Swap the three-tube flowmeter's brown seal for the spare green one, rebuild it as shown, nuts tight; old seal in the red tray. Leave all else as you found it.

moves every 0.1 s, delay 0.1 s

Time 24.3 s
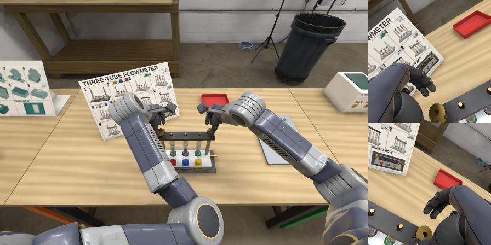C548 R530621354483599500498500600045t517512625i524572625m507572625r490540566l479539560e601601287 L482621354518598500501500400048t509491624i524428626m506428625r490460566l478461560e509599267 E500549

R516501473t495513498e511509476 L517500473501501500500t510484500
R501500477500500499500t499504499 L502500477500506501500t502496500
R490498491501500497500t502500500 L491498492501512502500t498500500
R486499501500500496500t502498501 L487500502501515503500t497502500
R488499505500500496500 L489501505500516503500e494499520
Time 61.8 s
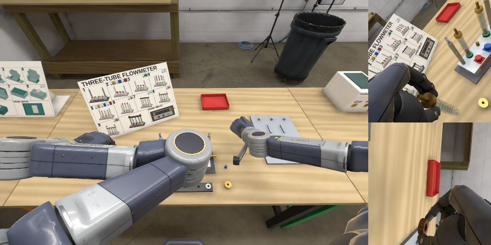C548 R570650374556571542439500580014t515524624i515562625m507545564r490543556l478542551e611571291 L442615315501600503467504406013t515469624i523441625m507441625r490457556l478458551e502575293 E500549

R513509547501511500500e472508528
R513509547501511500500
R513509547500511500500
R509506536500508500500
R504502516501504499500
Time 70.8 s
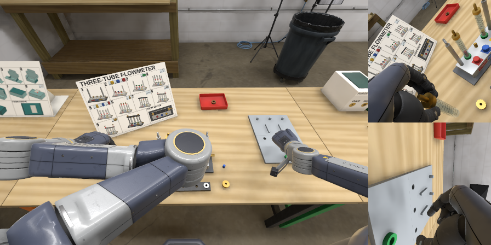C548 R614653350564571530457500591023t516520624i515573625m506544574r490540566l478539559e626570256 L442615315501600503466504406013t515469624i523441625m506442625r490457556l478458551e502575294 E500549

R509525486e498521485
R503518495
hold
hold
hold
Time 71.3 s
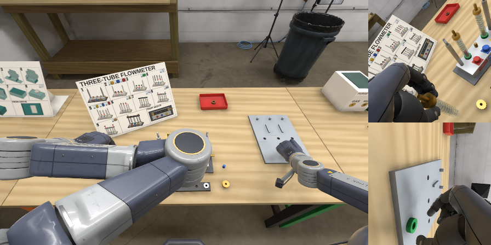C548 R617661346564571530458500591023t516520624i515573625m506544574r490540566l478539559e626576252 L442615315501600503466504406013t515469624i523441625m506442625r490457556l478458551e502575293 E500549

R501504499
R503510500
R504511501
R503510501
R502509500
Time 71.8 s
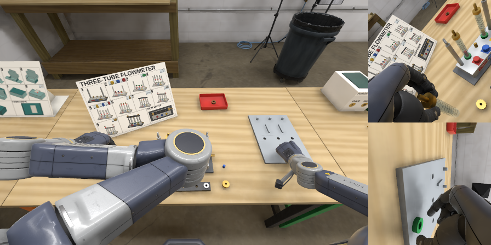C548 R619666347564571530458500591023t516520624i515573625m506544574r490540566l478539559e624581252 L442615315501600503467504406013t515469624i523441625m506442625r490457556l478458551e502575293 E500549

R502507500
R501504500 Lt500479493
hold
hold
Rt500503500i501498500
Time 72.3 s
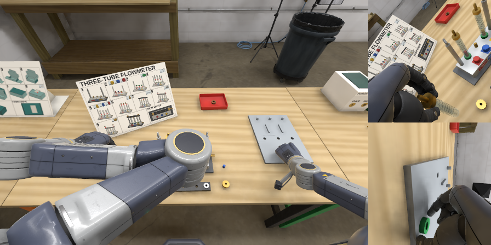C548 R619668347564571530458500591023t516520624i515573625m506544574r490540566l478539559e624583252 L442615315501600503467504406013t514469624i523441625m506442625r490457556l478458551e502575293 E500549

R499499499500499500500t500507499i501495499m500500497r500500497l501500498
hold
Ri500495500m500500497r500500497l501500497
Rm500500497r500500497
Rm500500497r500500497l500500498
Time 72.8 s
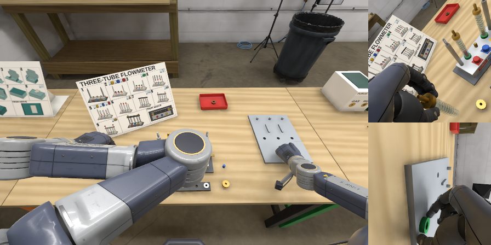C548 R619668347564571530457500590016t515524624i516567625m506544570r490540563l479539556e624583252 L442615316501600503467504406013t514469624i523442625m506442625r490457556l478458551e502575294 E500549

Rt500507499i500496499m500500497l500500498
R499499499500501500500t500505500m500500497r500501498l500501498
Rr500501498
R499498499i501496500m500501498l500501499
Rt501504499r500501499l500501499
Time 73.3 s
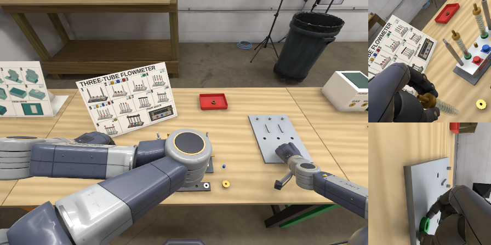C548 R619668347564571530458500591013t515527624i515566625m506544566r490541559l479540554e624583252 L442615315501600503467504406013t514469624i523442625m506442625r490457556l478458551e502575293 E500549

R500497499t501505499i501495499r500501499
R500496499i500494499 Lt503478493
R500496499
hold
hold
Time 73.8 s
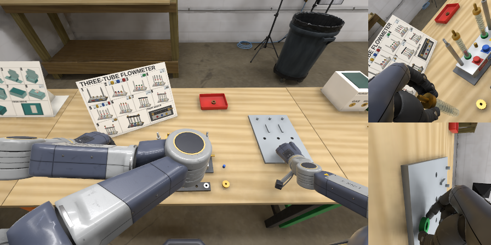C548 R619667347564571530458500591013t515527624i515566625m506545565r490541559l478541553e624582252 L442615315501600503467504406013t514469624i523441625m506442625r490457556l478458551e502575293 E500549

hold
R493486498501499500500
R485475497501497500500t501506499
R471478495500492499500e505481504
R457486493500488500500t500506499r500501499e502489505
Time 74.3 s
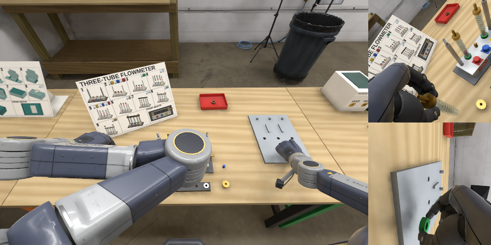C548 R613659346562571534452500588012t516528624i515566625m506545565r490541559l478541553e626576252 L442615315501600503466504406013t514469624i523441625m506442625r490457556l478458551e502575294 E500549

R450489492500487500500
R450490492500486500500
R450491492500486500500
R451491492500486500500e499496513
R450491492500486500500
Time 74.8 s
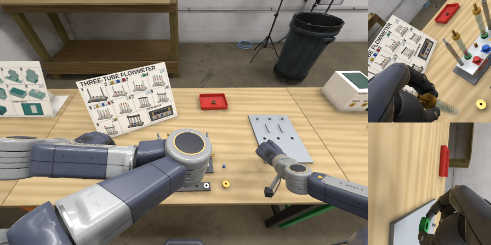C548 R585654343551571549431500573012t515528624i515566625m506545565r490542558l478541553e626574255 L442615315501600503466504406013t514469624i523441625m506442625r490457556l478458551e502575293 E500549

R450490492500486500500
R450491492500486500500
R451491492500486500500
R450491492500486500500e493497528
R450490492500487500500
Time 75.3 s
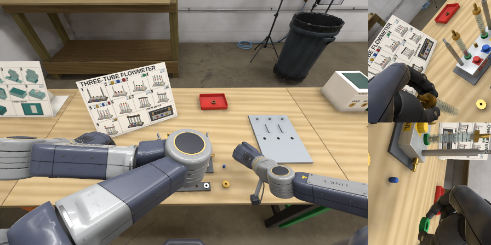C548 R558650340537570561414500552012t515528624i515566625m506545565r490542558l478541553e623574267 L442615315501600503467504406013t514469624i523441625m506442625r490457556l478458551e502575293 E500549

R451490493500487500500
R451490493500486500500
R450490492500486500500
R450491492500486500500e480497536
R451491492500486501500e476495536
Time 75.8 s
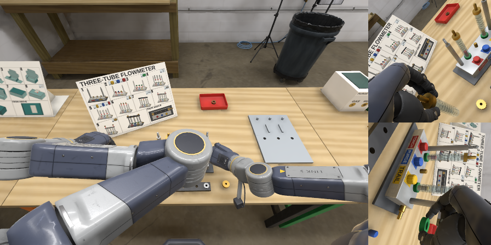C548 R530645336520571568404500528012t515528624i515566625m506545565r490542558l478541553e615573285 L442615315501600503466504406013t514469624i523441625m506442625r490457556l478458551e502575293 E500549

R451490493500486501500e474495534
R451490493500486500500
R452493495500486500500
R458501503500488500500
R468510513500491500500
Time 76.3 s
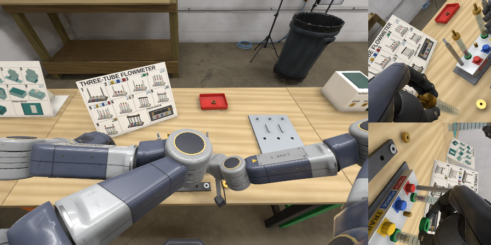C548 R504642334503571570400500503012t515528624i515566625m506545565r490542558l478541553e600571302 L442615315501600503467504406013t514469624i523441625m506442625r490457556l478458551e502575293 E500549

R482518521500495501500t500507499i501492498l500500499
R494523525500498501500t500508498i501491497m500500499r499500499
R500524523t500510498i501489497
R501520517t501511497i502489497m500500498r500501499l500501499
R500511509t501510498i502491498r500501499
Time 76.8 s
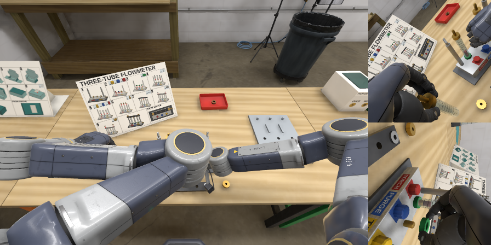C548 R499653346499571570400500499012t515528624i515565625m506545564r490542557l478541552e594578304 L442615315501600503467504406013t514469624i523441625m506442625r490457556l478458551e502575293 E500549

R499503502t500506499i501495499
Rm500500501
Rr500499501l501499501
R501500499501500500500m500500502
R501501497503500501500
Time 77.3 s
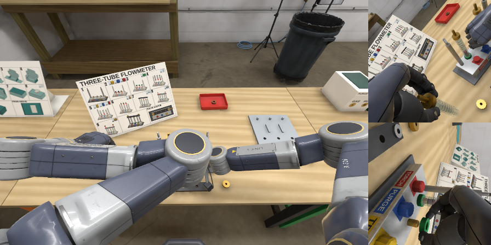C548 R499654347499571571400500498012t514528624i515566625m506545564r490542557l478541552e594579303 L442615315501600503467504406013t514469624i523441625m506442625r490457556l478458551e502575293 E500549

R501502495504500502500
R501504497503500501500
R500505499e500507497
R500506499e498505499
R499507499e499506498
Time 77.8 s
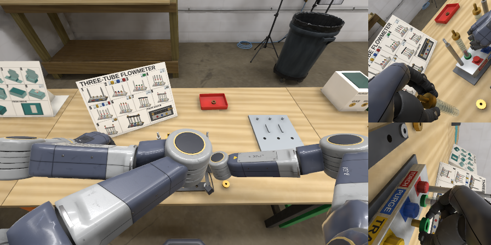C548 R500656346498568574400498498012t514528624i515566625m506545565r490542557l478541552e596586300 L442615315501600503467504406013t514469624i523441625m506442625r490457556l478458551e502575293 E500549

R500507499e499506498
R500506499e499506498
R500506499t502506499e499506497
R500505499e499506497
R500503499e498504499
